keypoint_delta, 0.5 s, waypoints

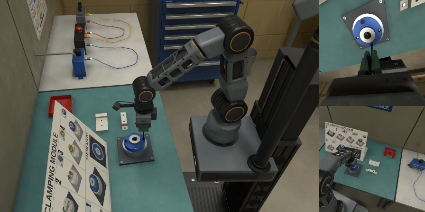R -27 771 705, 0 100 0, -3 0 100, 5. Base. Camera 903, 3 68 73, 100 -4 0

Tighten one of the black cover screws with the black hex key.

R500501500489500507510500493 B500500500
